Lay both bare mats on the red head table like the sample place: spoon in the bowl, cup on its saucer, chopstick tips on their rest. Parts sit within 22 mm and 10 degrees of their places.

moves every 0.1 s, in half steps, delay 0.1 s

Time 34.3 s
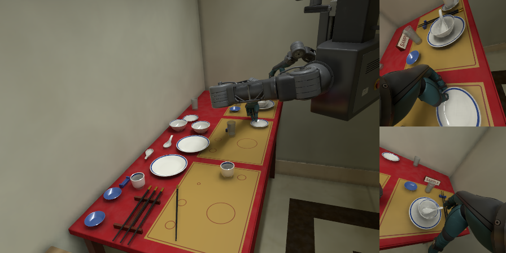C526 R619627630500600501439500580096t515488623i521606624m504606625r487607622e715620615 L573668588505594466513465407000t519459623i524443625m509444626r490457556e520597510

Lt497512501i500490500m499491499r500503506
L499490504t498507501i499490500m499495500r500503507
L498478509t498502501i499492501m497498501r500501506
L498458509i500497501m497501501
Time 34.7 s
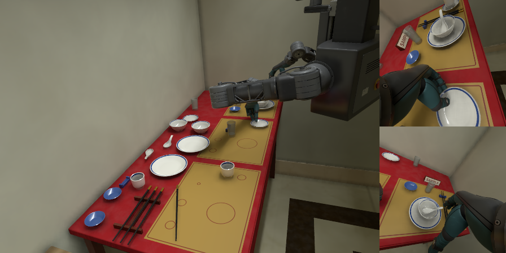C526 R619627630500600500439500580096t515488623i521606624m504606625r487607622e715620615 L573667588507594465514465407020t516471624i524435625m509435625r490460562e520597510

L499448504i500503500m498501500
L500454500i501505500
L500470500r500500501
L500486500500500500500
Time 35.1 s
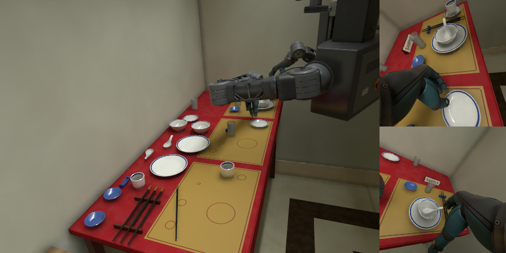C526 R619627630500600501439500580096t515488623i521606624m504606625r487607622e715620615 L573659589506594466514465407020t515470625i524434625m506436625r490460565e519594510

Li500501500
hold
hold
L494494485502504499500t500511500i500489500m500489500
L486488466504510501500t500523499i500477500m500478500
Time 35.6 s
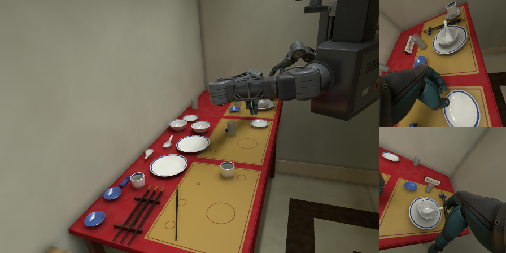C526 R619627630500600500439500580096t515488623i521606624m504606625r487607622e715620615 L573657589506594466514465407019t515470625i524436625m506436625r490460566e519593510

L472480437506520500500t500524499i500476500m500477500e467480428
L464474417506526500500m500484500
L457470402506530500500
L456468398508532500500t500503500
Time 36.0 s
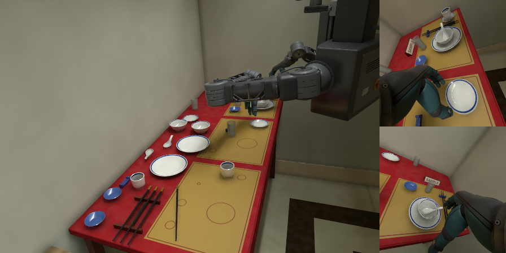C526 R619627631500600500439500580096t515488623i521606624m504606625r487607622e715619615 L568653579502595469503469405066t515494624i524412626m506413626r490460566e513590498

L456470396508532498500
L453474395508532498500
L453480395506534498500
L453484395508534498500
